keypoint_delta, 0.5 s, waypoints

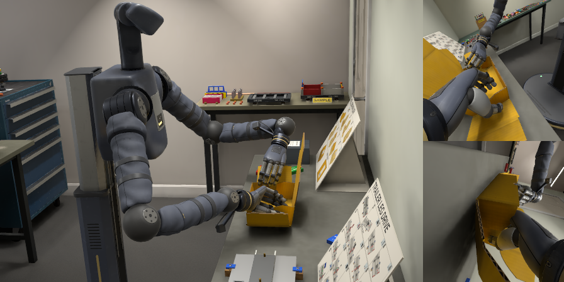R 179 693 1540, 89 46 0, 2 -5 100, 0, tips 14 40 124, 20 54 125, 4 52 126, -12 52 122, -27 50 110. L 145 664 1760, -32 94 -10, 20 17 97, 45, tips 15 -17 124, 21 -77 126, 4 -77 126, -13 -74 121, -28 -77 110. Base. Camera 736, -2 28 96, 100 6 0

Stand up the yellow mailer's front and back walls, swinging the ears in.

R499507500501500499501500499t503521491i500490496m501494497r501496498l500500500 L492447627517508452572491445t500503500i500498500m500498500r500495500l500496500 B500500500
